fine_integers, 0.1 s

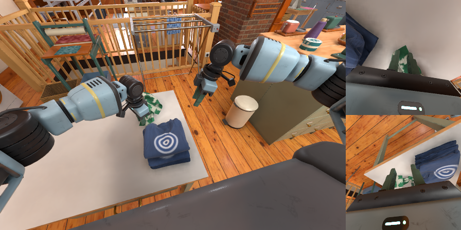R 542 -222 945, 5 27 -96, -96 27 3, 40. L 585 38 828, 0 1 -100, 87 50 1, 21. Base. Head -15 50. Camera 185 -20 1315, 62 -17 -77, -26 -97 0
54241,-22184,94496,-17620,23351,2781,3982,58453,3756,82801,-15717,-27143,-180,2100,0,0,0,-2608,8734

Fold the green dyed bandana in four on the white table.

54241,-22189,94447,-17624,23355,2784,3982,58358,3783,82601,-15691,-27149,-162,2100,-1,4,0,-2607,8731
